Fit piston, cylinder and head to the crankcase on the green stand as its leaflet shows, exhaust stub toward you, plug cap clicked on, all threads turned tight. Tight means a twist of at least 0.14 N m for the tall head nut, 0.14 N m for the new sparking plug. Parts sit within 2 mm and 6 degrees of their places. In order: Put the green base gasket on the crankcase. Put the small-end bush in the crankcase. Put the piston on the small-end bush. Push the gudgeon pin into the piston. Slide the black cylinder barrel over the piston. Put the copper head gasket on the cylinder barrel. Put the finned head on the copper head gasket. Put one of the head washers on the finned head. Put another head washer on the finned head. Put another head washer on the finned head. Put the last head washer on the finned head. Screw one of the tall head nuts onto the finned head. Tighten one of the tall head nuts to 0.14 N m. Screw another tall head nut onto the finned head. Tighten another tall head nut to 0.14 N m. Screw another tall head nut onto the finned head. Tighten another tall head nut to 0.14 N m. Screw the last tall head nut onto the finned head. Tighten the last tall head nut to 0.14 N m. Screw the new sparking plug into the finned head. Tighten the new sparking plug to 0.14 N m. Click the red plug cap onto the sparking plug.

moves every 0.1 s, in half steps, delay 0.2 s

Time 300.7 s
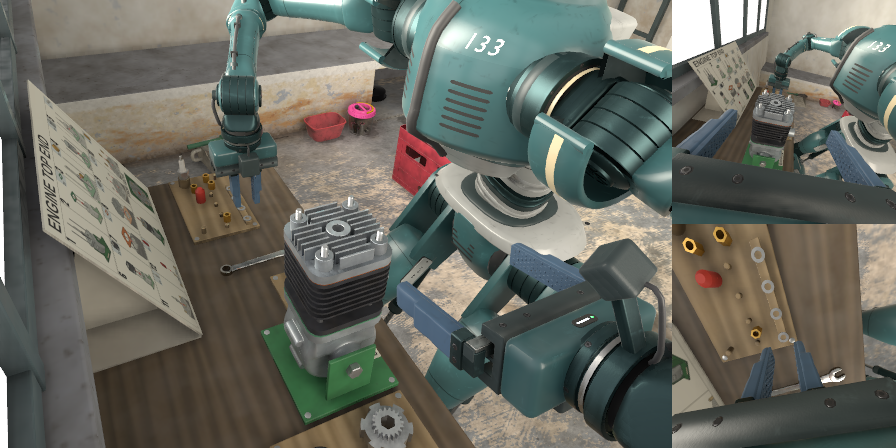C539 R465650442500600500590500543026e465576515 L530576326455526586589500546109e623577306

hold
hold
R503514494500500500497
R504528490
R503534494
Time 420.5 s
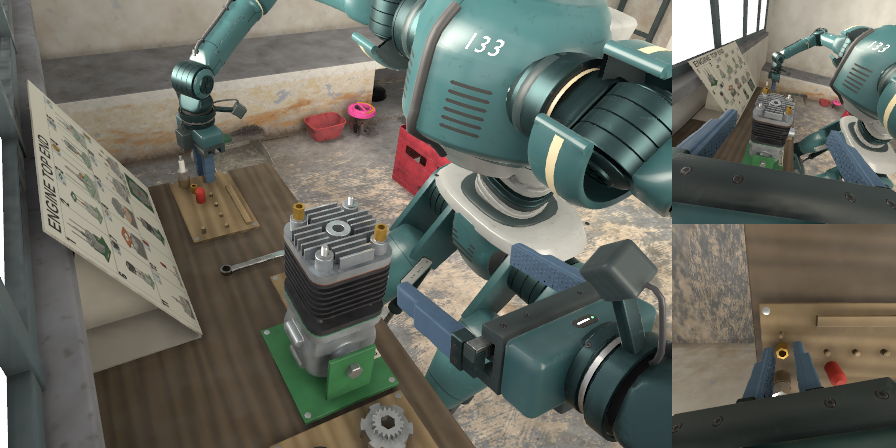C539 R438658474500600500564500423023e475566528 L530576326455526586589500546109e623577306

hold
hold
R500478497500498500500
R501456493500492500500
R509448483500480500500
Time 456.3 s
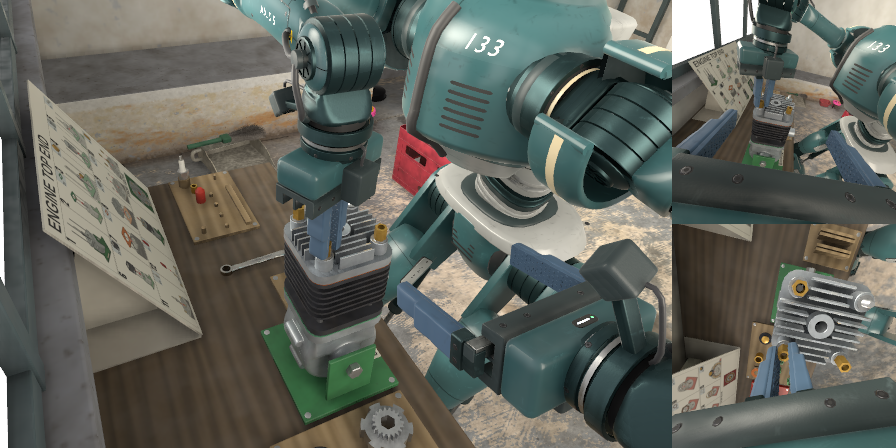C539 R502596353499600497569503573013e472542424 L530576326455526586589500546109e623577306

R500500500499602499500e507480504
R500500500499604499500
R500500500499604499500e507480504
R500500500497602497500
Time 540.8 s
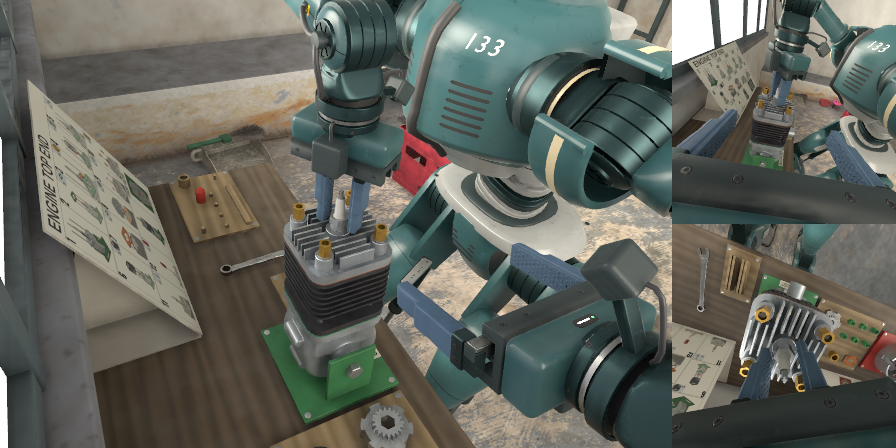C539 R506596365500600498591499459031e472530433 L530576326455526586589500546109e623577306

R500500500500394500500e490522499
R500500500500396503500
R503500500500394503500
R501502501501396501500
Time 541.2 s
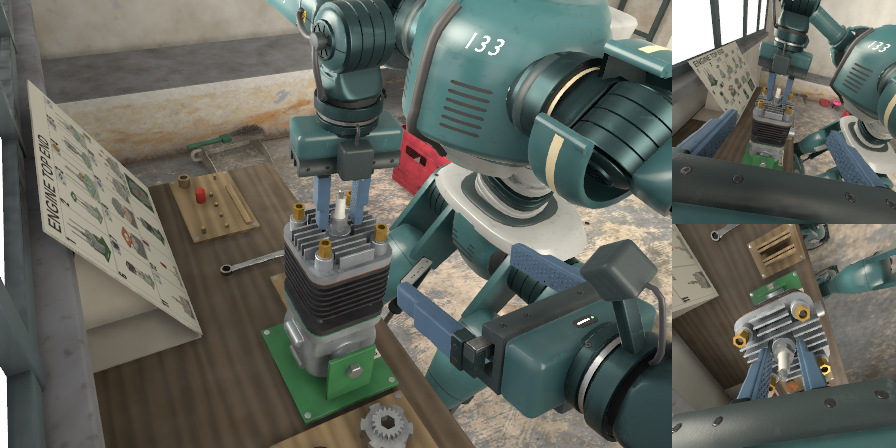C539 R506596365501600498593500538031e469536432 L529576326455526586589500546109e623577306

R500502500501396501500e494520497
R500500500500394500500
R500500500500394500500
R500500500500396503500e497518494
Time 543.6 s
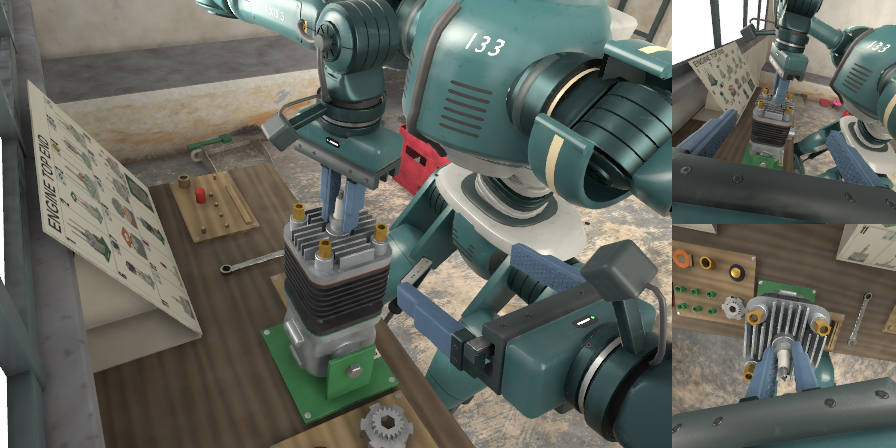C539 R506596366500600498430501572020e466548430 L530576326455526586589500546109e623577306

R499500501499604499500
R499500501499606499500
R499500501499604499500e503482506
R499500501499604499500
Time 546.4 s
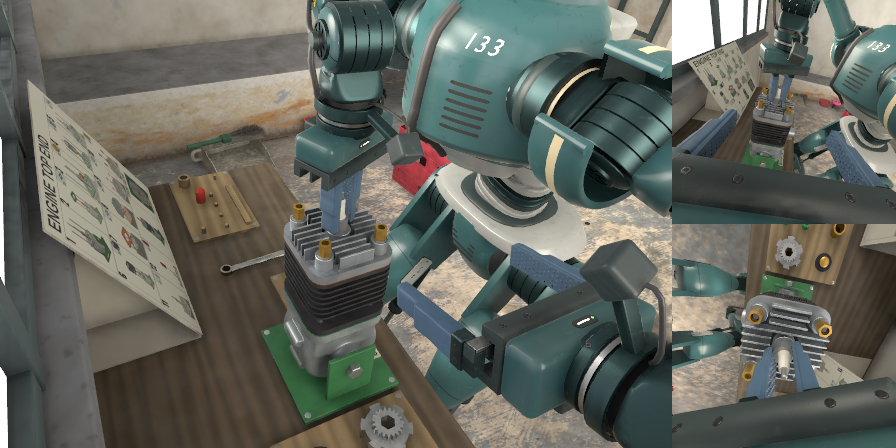C539 R506596365499600498438498422025e484515433 L530576326455526586589500546109e623577306

R500500500500492500500
R500500500500454500500
R500500500500416500500
R500500500500398500500e470530501
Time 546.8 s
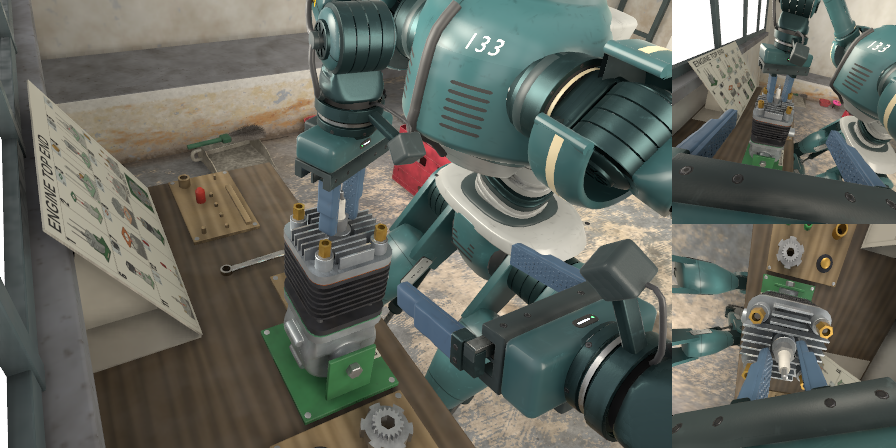C539 R506596365499600498444498417031e484515433 L530576326455526586589500546109e623577306

R500500500500396500500
R500500500499396501500
R500500500499396501500e479528499
R500500500501396501500
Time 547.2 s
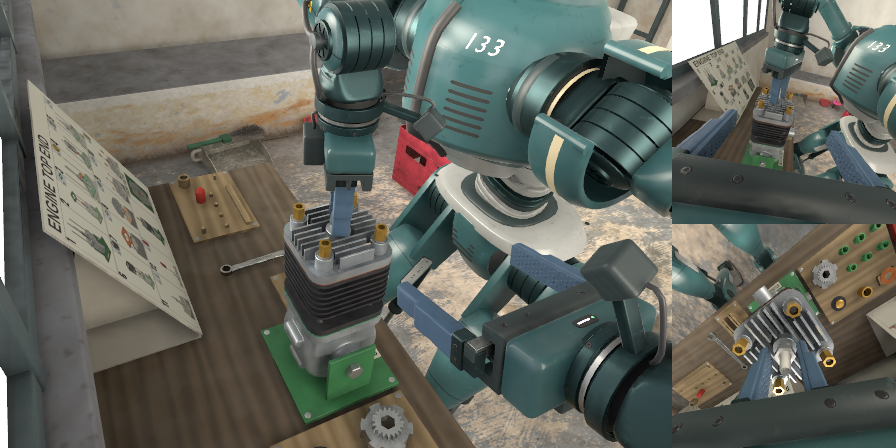C539 R506596365500600498517498402031e477522433 L530576326455526586589500546109e623577306

R500500500501396501500
R500502500500396500500e483528497
R500500500500396500500
R500500500500394503500
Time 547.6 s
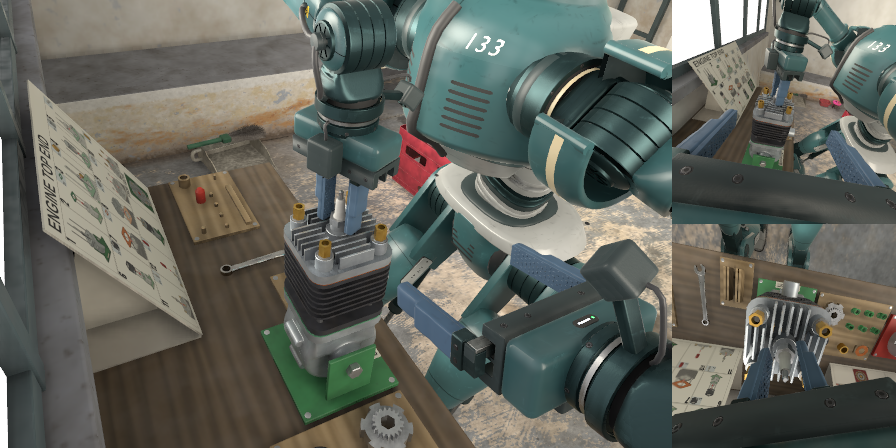C539 R506596366500600498583499444031e472529433 L530576326455526586589500546109e623577306

R500500500500396503500e490524496
R500500500501394501500
R500500500500394500500
R501502499500394500500e493524496
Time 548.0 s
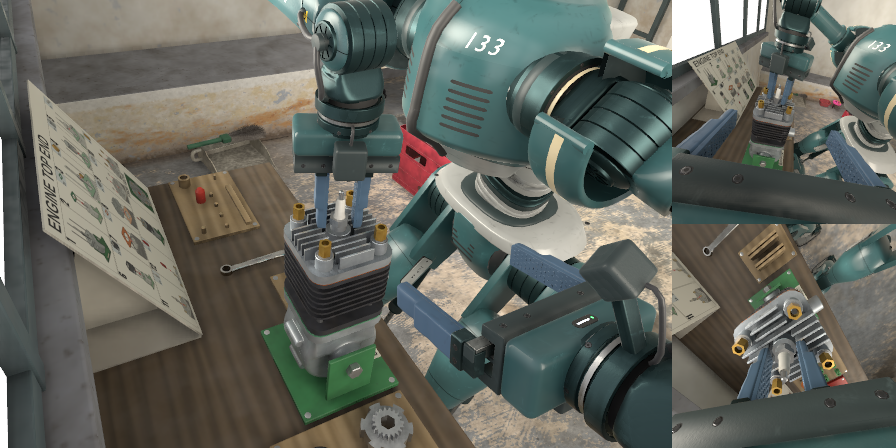C539 R506596366500600498598501521031e469535432 L530576326455526586589500546109e623576306

R500500500500396503500
R501500501500396503500
R501500501501396501500e496518496
R500500500500396500500
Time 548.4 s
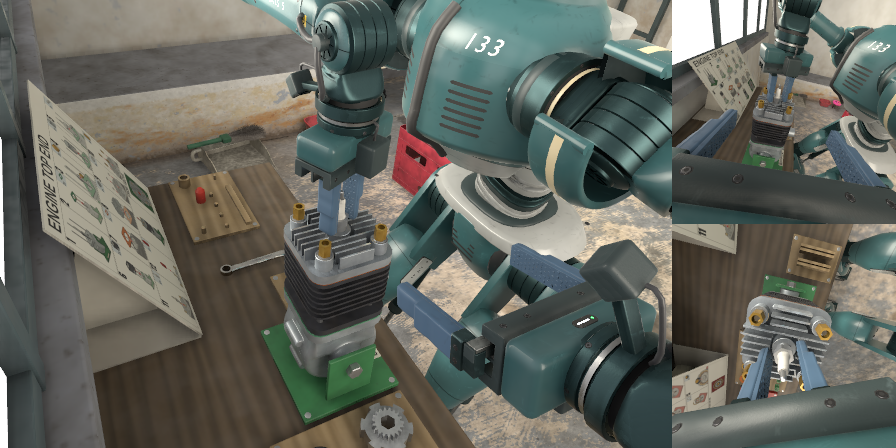C539 R506596366500600498552502585031e467540431 L530576326455526586589500546109e623577306

R501500499500394500500
R500500500500396503500e499514496
R500502500500396503500
R500500500501396501500
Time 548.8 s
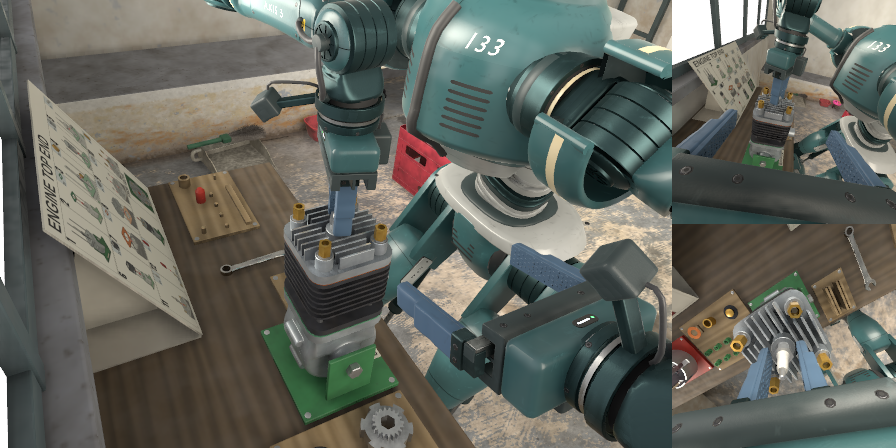C539 R506596366500600498475502597031e466545431 L530576326455526586589500546109e623577306

R500500500500394500500e499514496
R500500500500396500500
R500500500499402501500
R500500500500440500500
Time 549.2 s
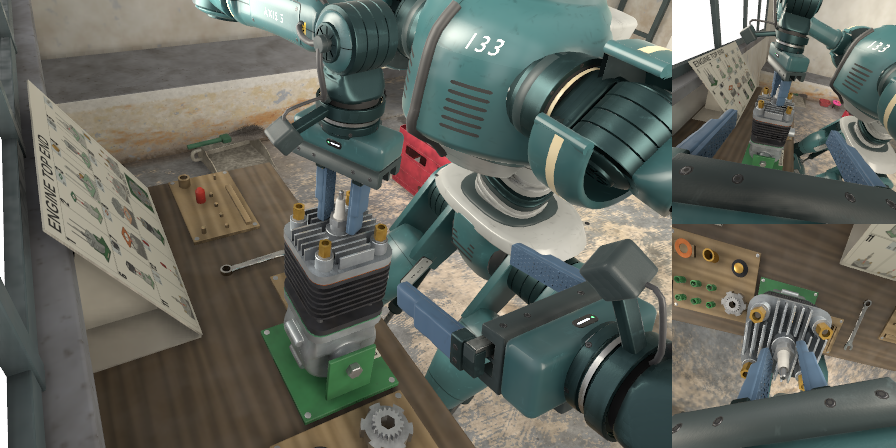C539 R506596366500600498413501549031e466549430 L530576326455526586589500546109e623576306

R500500500501480501500
hold
hold
R500500500500500500484
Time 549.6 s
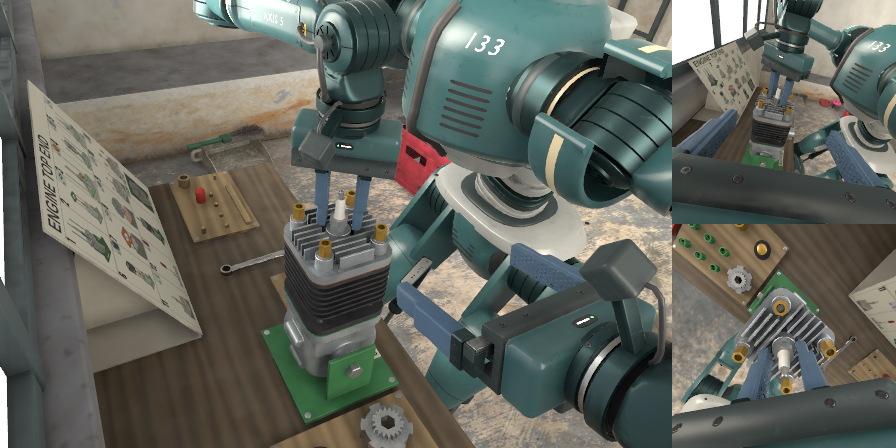C539 R506596366500600498401500514031e465551429 L530576326455526586589500546109e623576306

hold
hold
hold
R501500499499508499500
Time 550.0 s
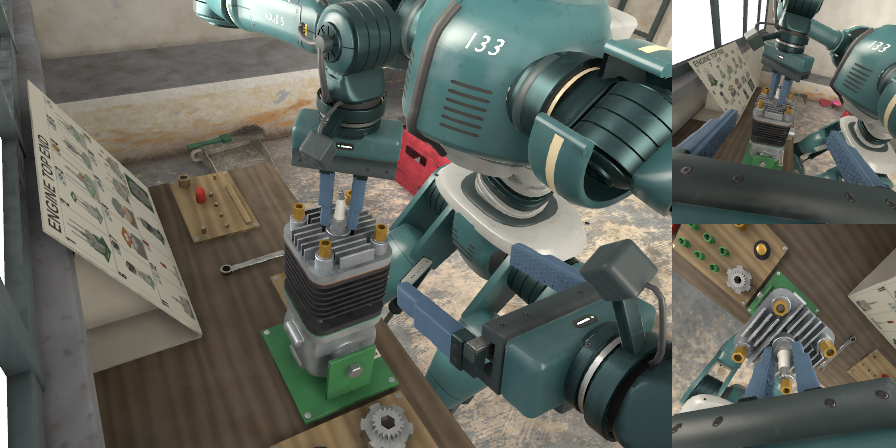C539 R506596366499600498401500514021e465551429 L530576326455526586589500546109e623576306

R500500500499546499500e501490501
R500500500499588499500
R500500500499606499500e501482504
R500500500499608499500
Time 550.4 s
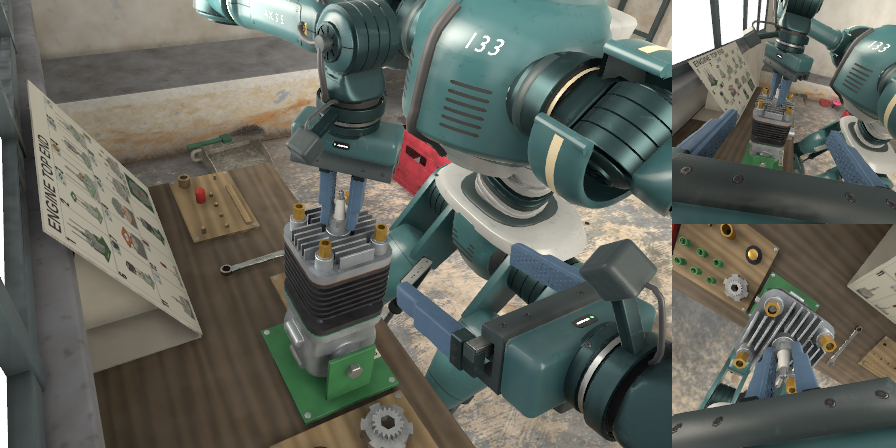C539 R506596366499600498407500537020e465550430 L530576326455526586589500546109e623577306

R500500500499608499500
R500500500499608499500e501482507
R499500501497610497500
R499500501497608497500e501480507
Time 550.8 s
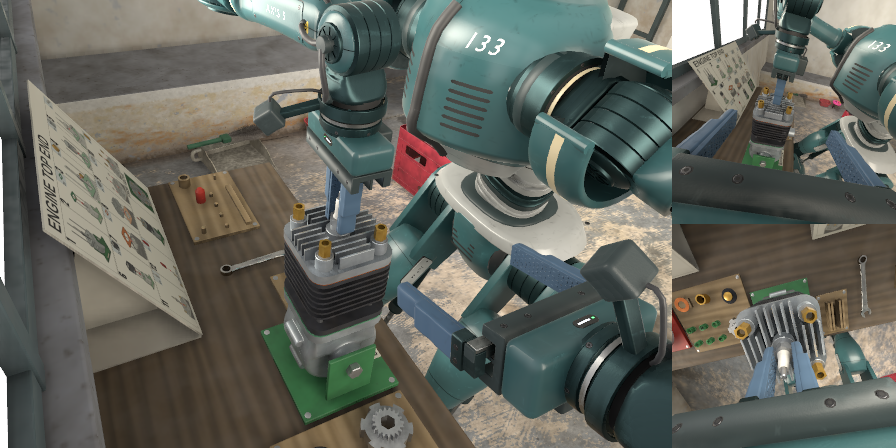C539 R506596365499600499465501594020e466546430 L530576326455526586589500546109e623576306

R499500501499608499500
R499500501499608499500
R497500503499610499500e506478506
R497500503499608499500
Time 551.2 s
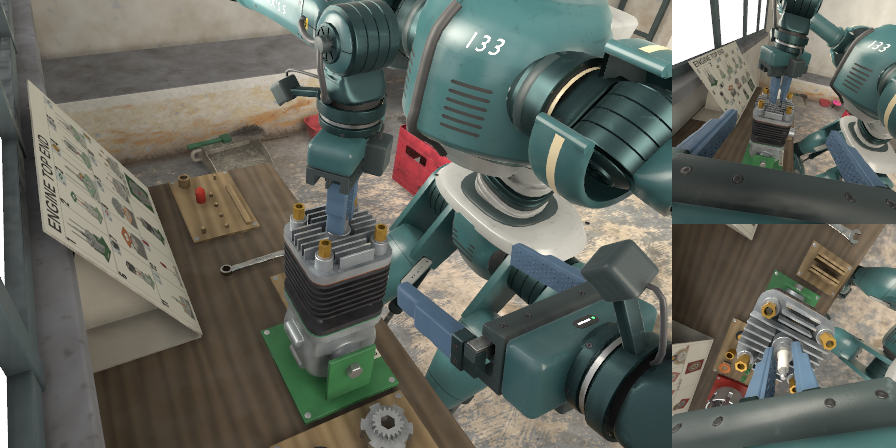C539 R506596365500600498546502589020e467542431 L530576326455526586589500546109e623576306

R499500504499608499500e507474507
R499500504499608499500
R499500504499610499500e510472507
R499500504500610497500
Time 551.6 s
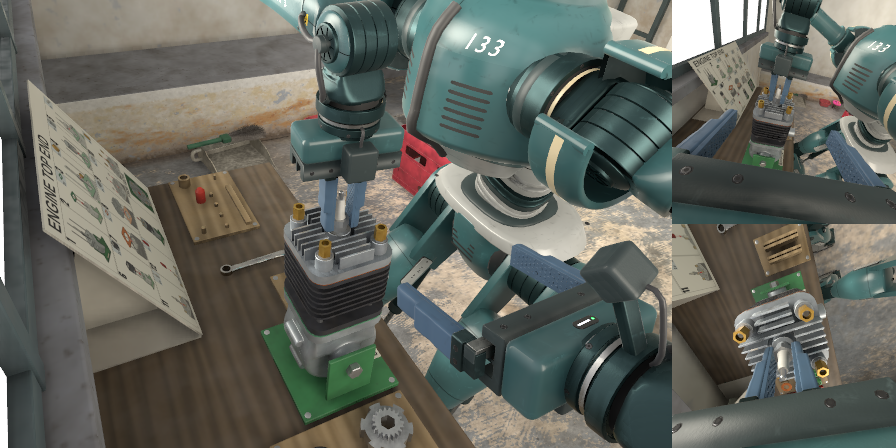C539 R506596365500600498596501526020e469537432 L530576326455526586589500546109e623577306

R499500504500606497500e513472504
R500500503500608497500
R500500503500608497500
R500500503500608497500e518468504
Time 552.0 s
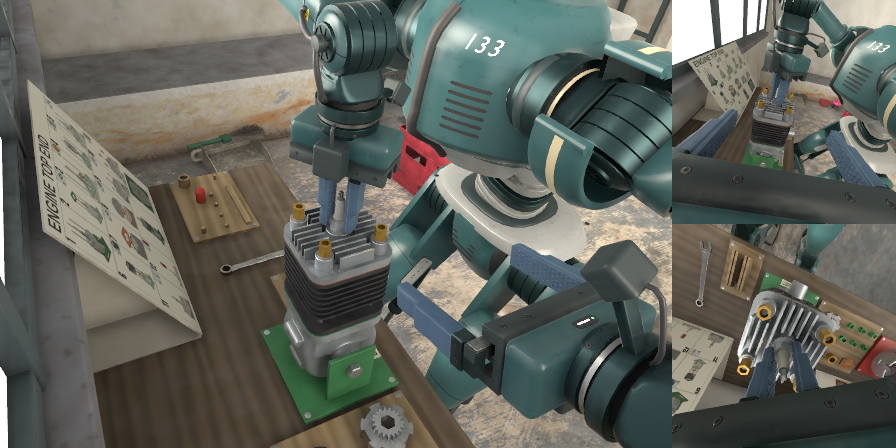C539 R506596365500600498584499446020e471531432 L530576326455526586589500546109e623577306

R500500503500608497500
R500500503499608499500
R500500503499608499500e525466503
R501500501499608499500
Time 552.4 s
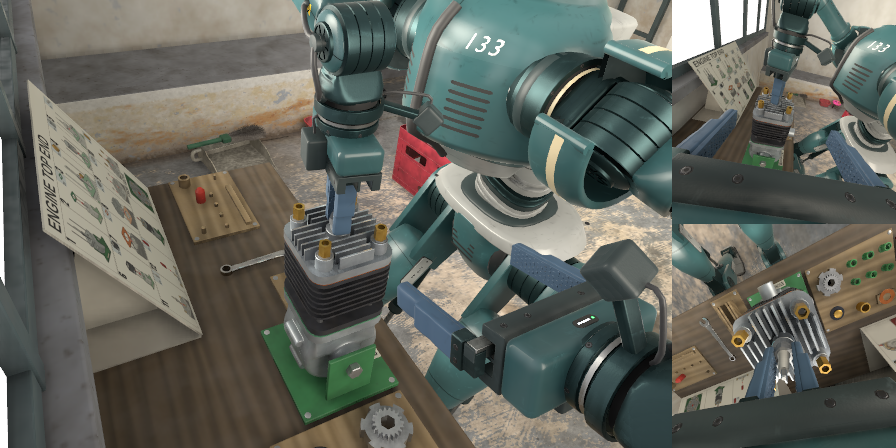C539 R506597365499600498517498401020e475524433 L530576326455526586589500546109e623577306

R501500501499608499500e531466503
R501500501499600499500
R500500500499564499500
R500500500
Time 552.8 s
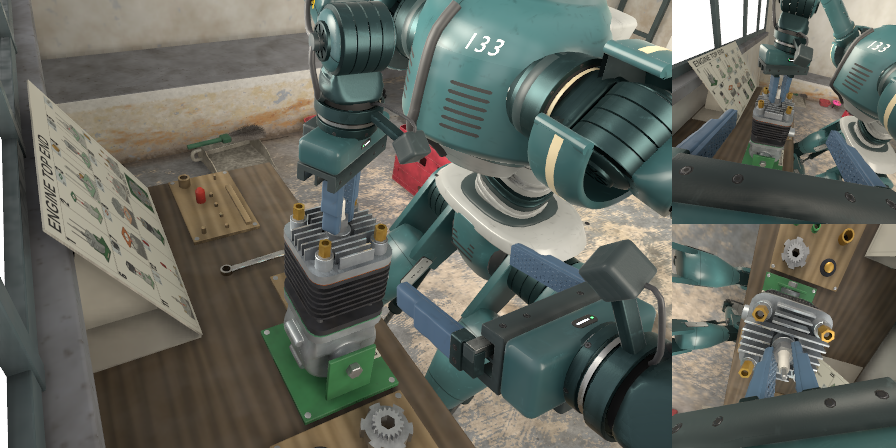C539 R506597365499600498439498420020e482517433 L530576326455526586589500546109e623577306

hold
R500500500500504500500
R500500500500504500511
hold
hold
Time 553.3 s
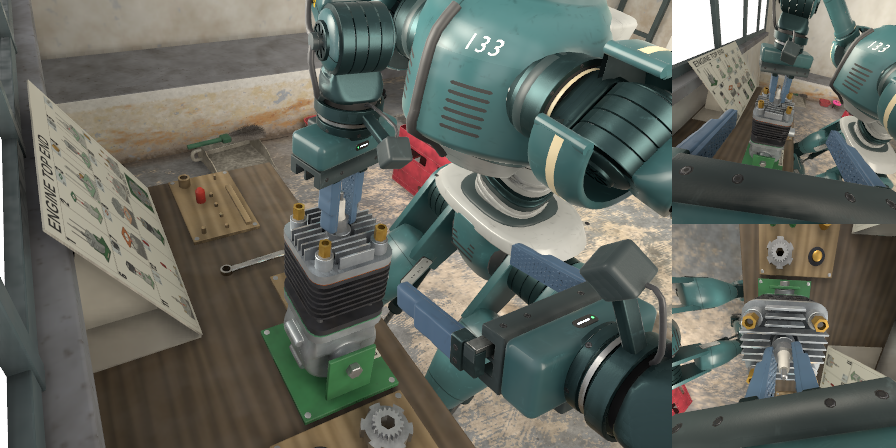C539 R506597365500600498427498432020e484515433 L530576326455526586589500546109e623577306

hold
R500496500
R500480500
R499460501
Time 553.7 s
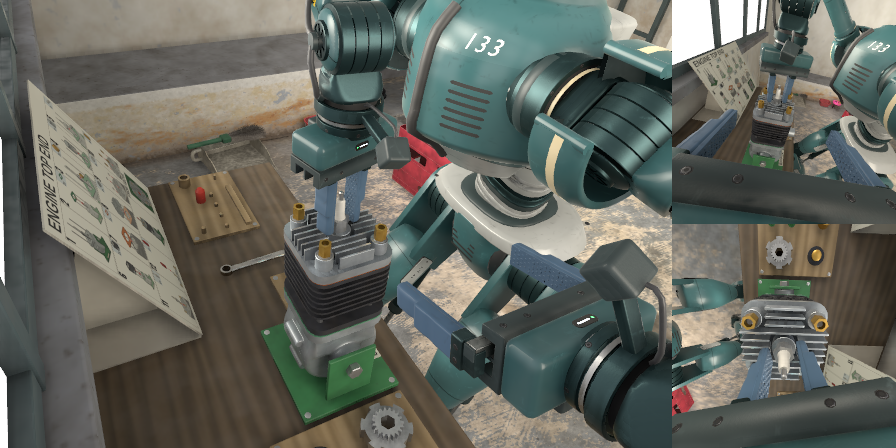C539 R506597365500600498426498433031e484515433 L530576326455526586589500546109e623577306

R497442503500498500500e506480520
R491436508500494500500e503480525
R477458528500482500500e484490538
R463488548501470499500e465500549
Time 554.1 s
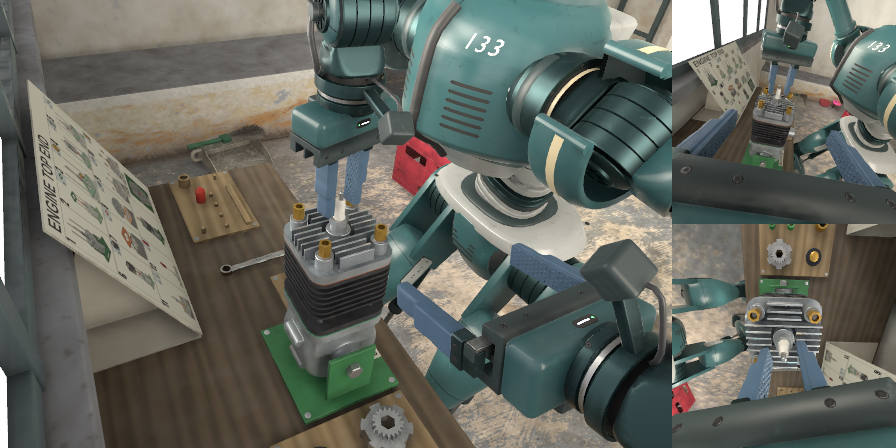C539 R506588366500600498426498433031e484512436 L530576326455526586589500546109e623577306

R456512558501464499500e455510554
R455526559501462499500e455516554
R456532558500462500500
R456534558500464500500
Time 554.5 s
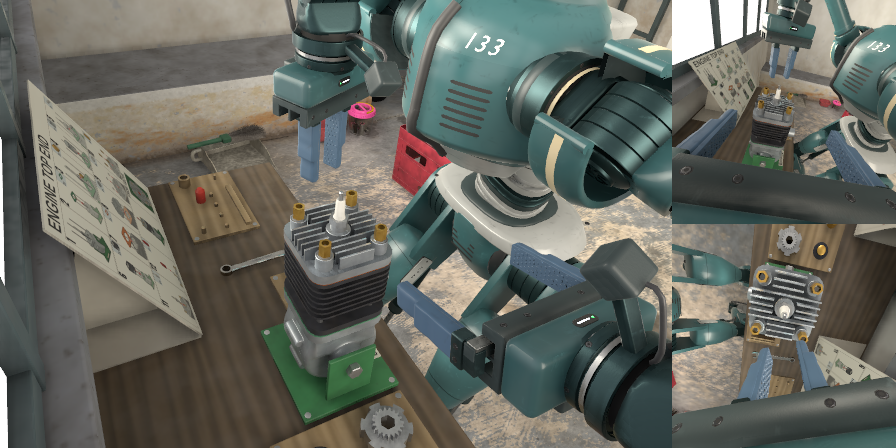C539 R499584375500600498441498419031e478512446 L530576326455526586589500546109e623576306

R456534558501464501500
R457536556503464500500
R457538556501464499500
R457538556500464500500
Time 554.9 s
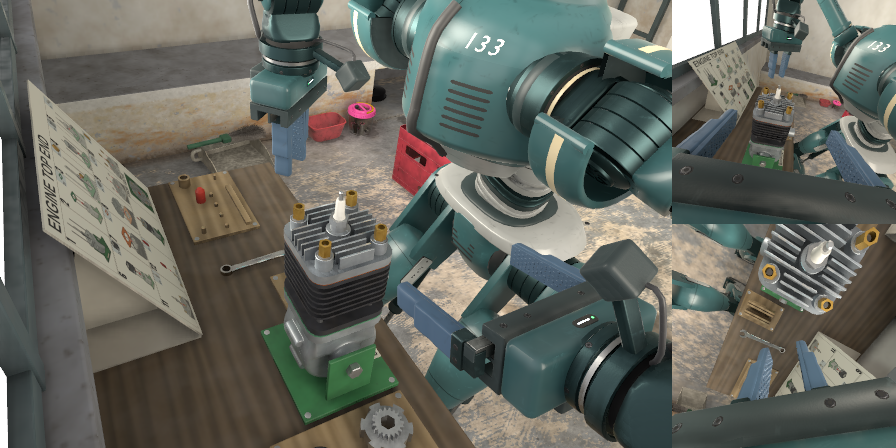C539 R489591388500600498467498406031e469517459 L530576326455526586589500546109e623576306

R459538555500464500500e479528555
R457538554503464500500
R456540555503464500500
R457540556500464500500
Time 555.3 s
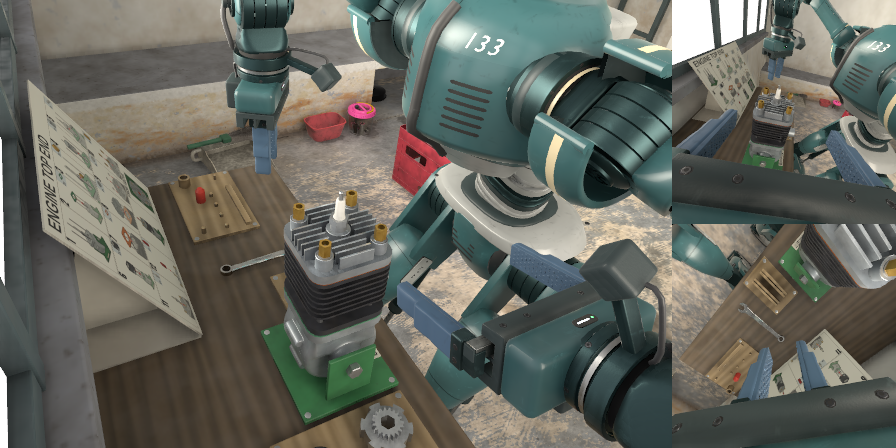C539 R480600401501600498494498400031e463524472 L530576326455526586589500546109e623576306

R459540555500464500500
R460540554500464500500
R460542554500462500500e500530554
R459540555500462500500
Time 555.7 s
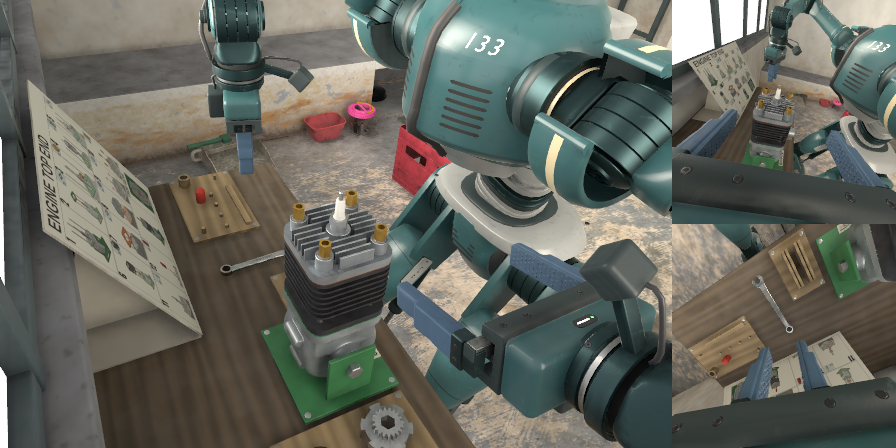C539 R470609413501600499522499402031e459533485 L530576326455526586589500546109e623576306

R459540555501464501500
R459542555501464501500
R459544552500464500500
R459542552500464500500e508546548
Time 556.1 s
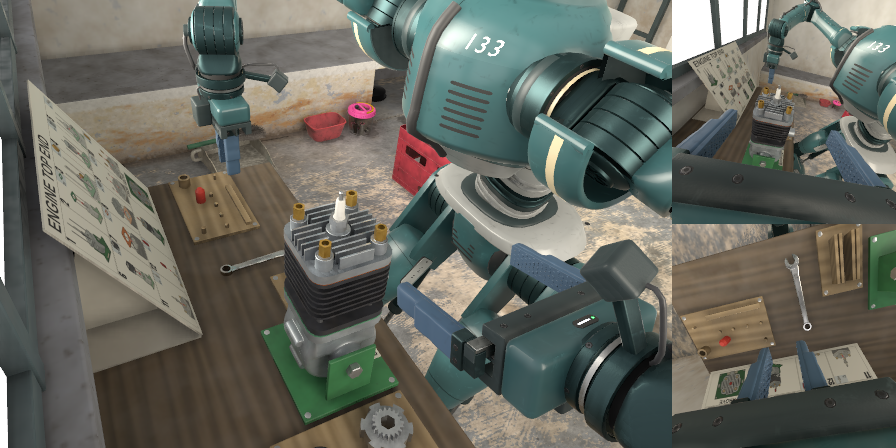C539 R461618425501600499549499413031e460540497 L530576326455526586589500546109e623577306

R460544554500464500500e511548548
R460544554500462500500e514542542
R459544552500462500500e515544541
R460546551500464500500e514534531
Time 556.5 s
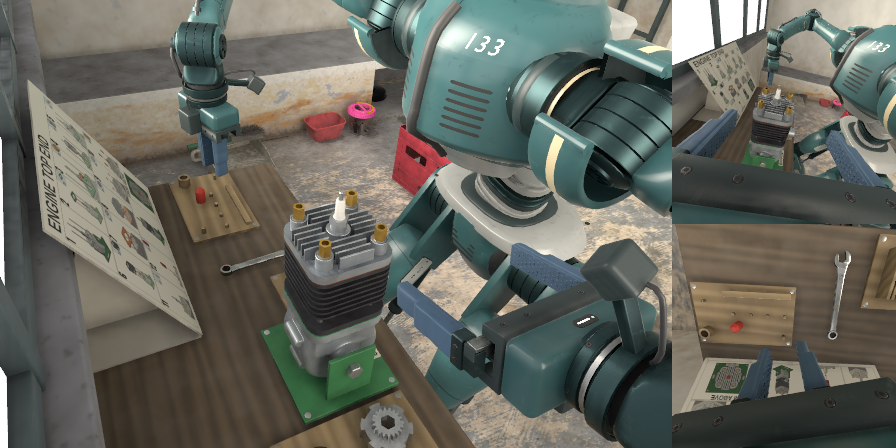C539 R452628437501600499571499430031e462550508 L530576326455526586589500546109e623577306

R462548552500464500500
R465546549501464501500
R469542540501468501500
R477536528500476500500e507524513
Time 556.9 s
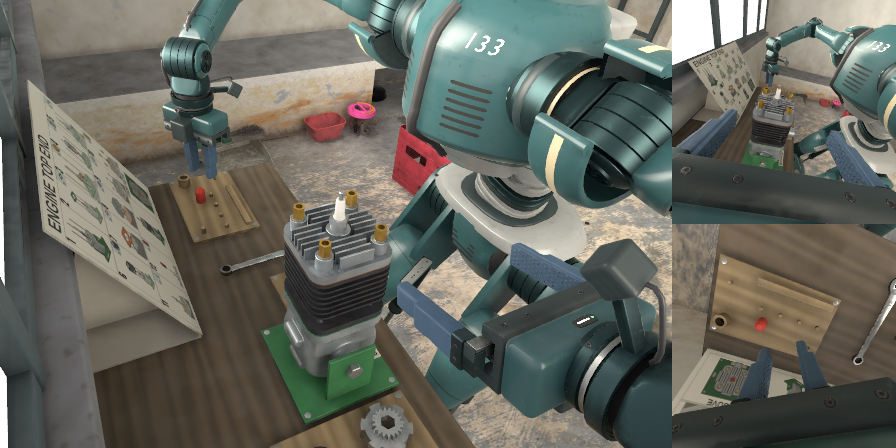C539 R443638449501600500588499452031e466558516 L530576326455526586589500546109e623577306

R489520514500488500500e506520511
R497506506500496500500
hold
hold
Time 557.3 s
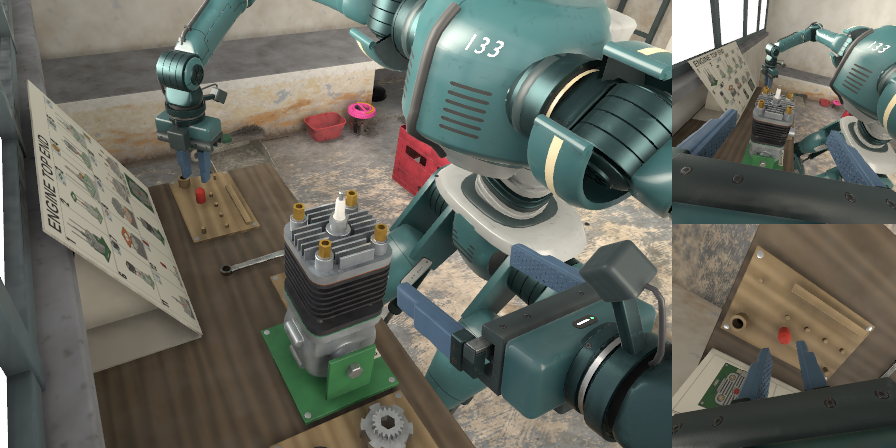C539 R438646456501600500595500469031e467562519 L530576326455526586589500546109e623577306

R503516500
R504534501
R504540501
R501536501
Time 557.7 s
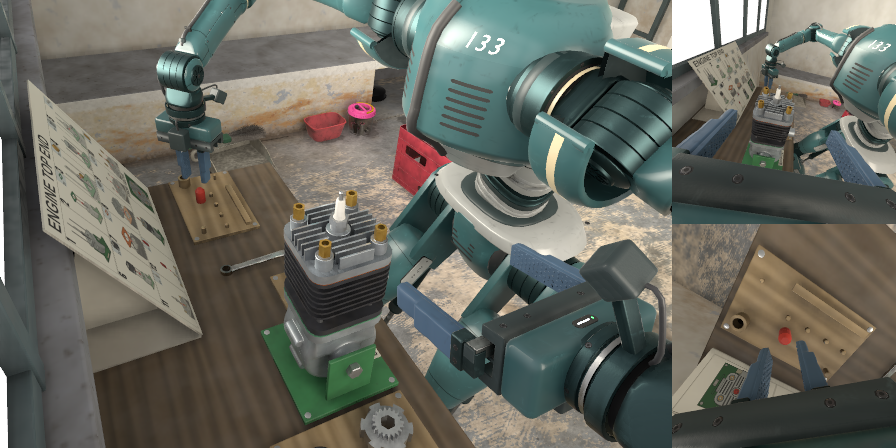C539 R438647456500600500595500470031e467563519 L530576326455526586589500546109e623576306

R500532500
R500530500
R500518500
hold
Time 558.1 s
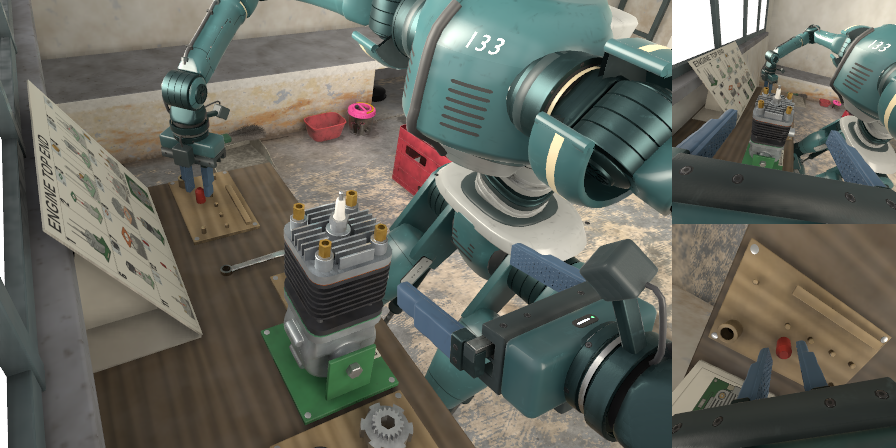C539 R438655456500600500595500469031e465565517 L530576326455526586589500546109e623576306

hold
R500500500500500500481
R500500500
hold
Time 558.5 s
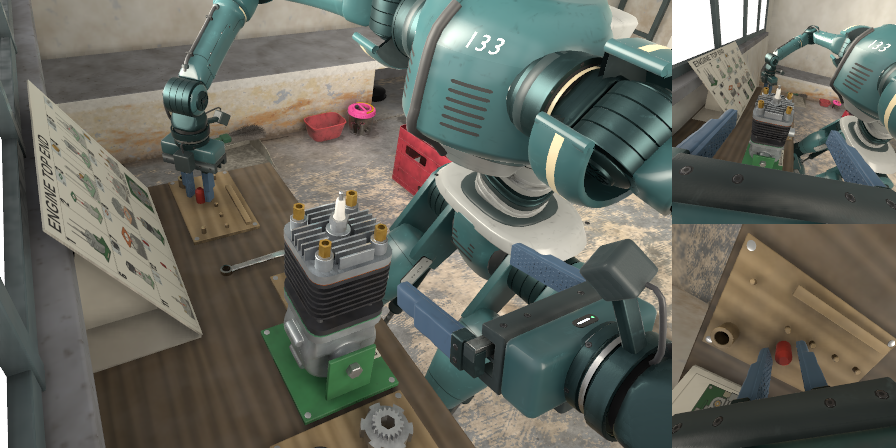C539 R438658456500600500595500469031e465566516 L530576326455526586589500546109e623576306

hold
hold
hold
R503480497
R509458489
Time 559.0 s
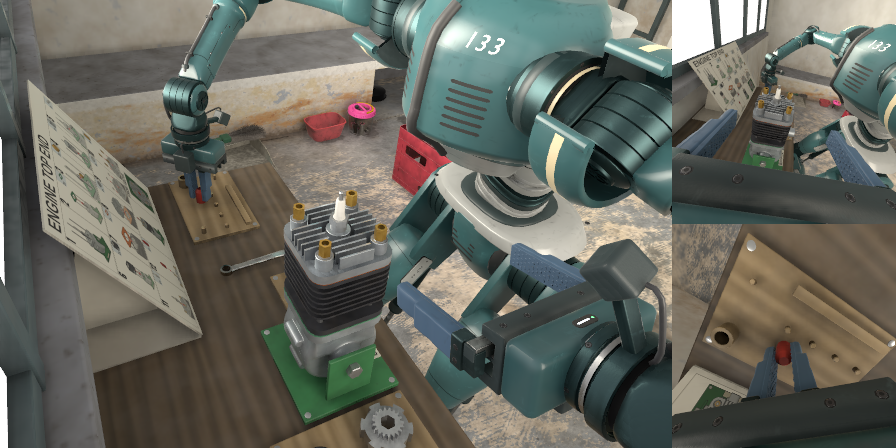C539 R438658456500600500595500469018e465566516 L530576326455526586589500546109e623576306

R521442470e500478497
R535434451e490470484
R544432439
R548434435
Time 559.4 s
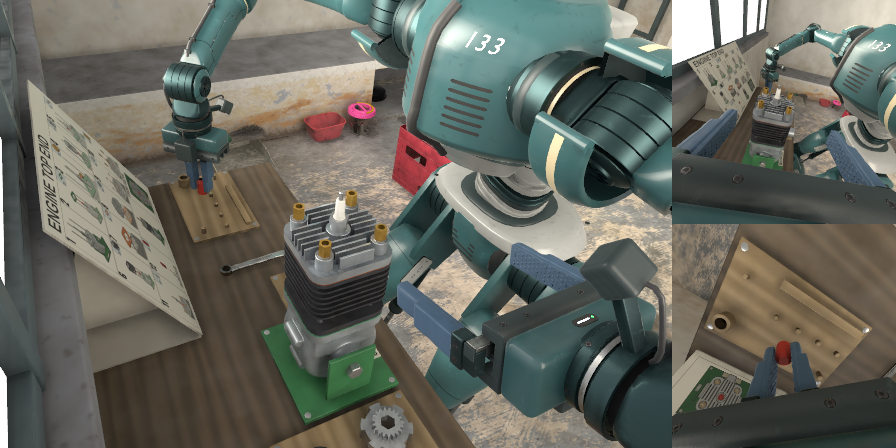C539 R442648451500600500595500469018e465563517 L530576326455526586589500546109e623576306

R552434434500500500500
R551434432
R551436432e479462445
R552438431e479462436
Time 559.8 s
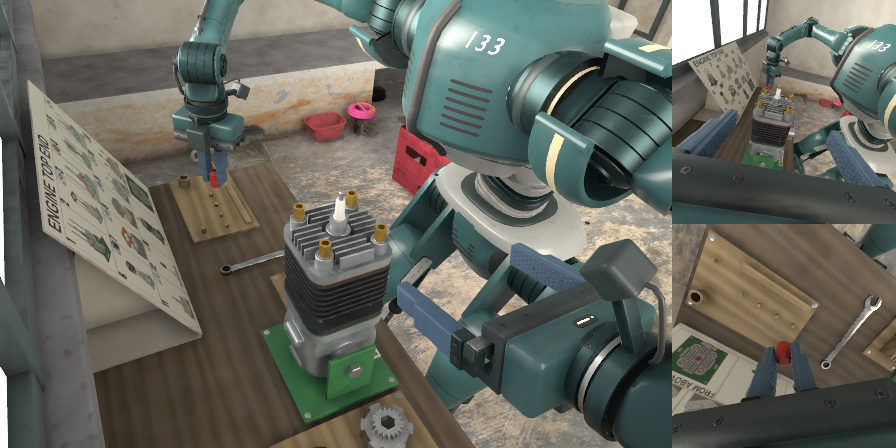C539 R453633437500600500595500469018e461558510 L530576326455526586589500546109e623576306

R551436429500500500500e482464431
R552438431e486462429
R552438431e492460426
R551438429
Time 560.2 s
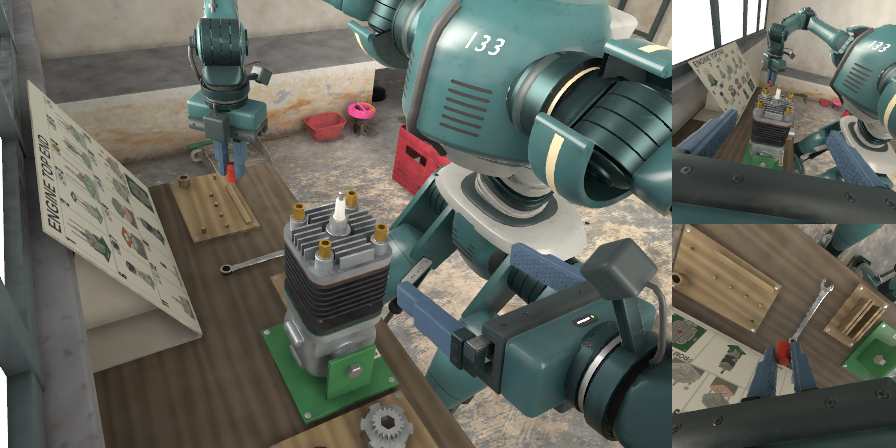C539 R465619421500600501595500469018e457550496 L530576326455526586589500546109e623576306

R551440429
R552440431
R554440429500500500500
R553440428e520460418
